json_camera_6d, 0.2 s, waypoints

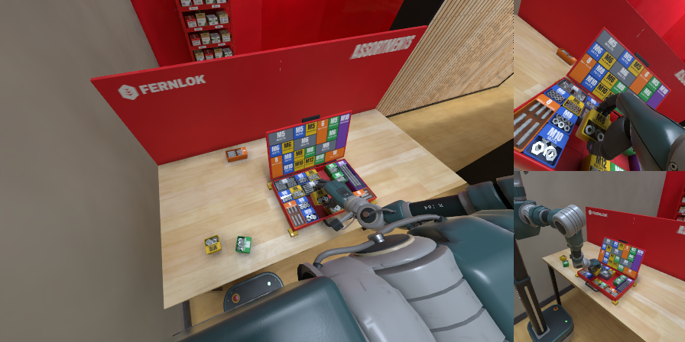R 255 100 675, -11 31 95, -34 -91 26, 48, tips 14 14 124, 24 77 126, 6 77 125, -10 42 56, -22 42 51. Base. Head -20 55. Camera 712, 0 -57 -82
{"arm": {"position": [0.255, 0.100, 0.675], "rotation": [-0.936, 0.290, -0.200, -0.336, -0.906, 0.257], "gripper": 0.048, "thumb": [0.014, 0.014, 0.124], "index": [0.024, 0.077, 0.126], "middle": [0.006, 0.077, 0.125], "ring": [-0.010, 0.042, 0.056], "little": [-0.022, 0.042, 0.051]}, "base": [0.000, 0.000, 0.000], "head": [-0.348, 0.961]}

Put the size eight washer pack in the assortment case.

{"arm": {"position": [0.254, 0.108, 0.689], "rotation": [-0.936, 0.290, -0.200, -0.335, -0.906, 0.257], "gripper": 0.033, "thumb": [0.015, 0.034, 0.121], "index": [0.023, 0.068, 0.124], "middle": [0.006, 0.065, 0.123], "ring": [-0.010, 0.042, 0.057], "little": [-0.021, 0.042, 0.051]}, "base": [0.000, 0.000, 0.000], "head": [-0.347, 0.961]}
